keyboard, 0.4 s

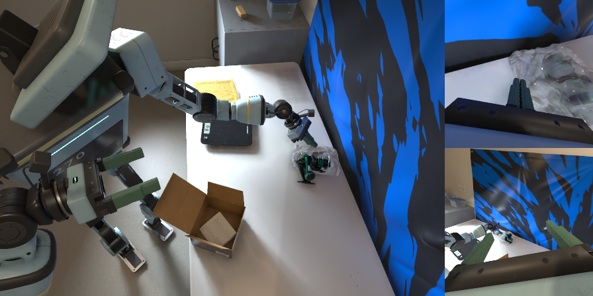R -141 417 258, 88 7 47, 45 -40 -80, 110. L 382 914 681, 69 60 -41, -51 0 -86, 1. Camera 930, 0 81 59, 100 0 0

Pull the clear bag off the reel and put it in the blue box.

L> x1
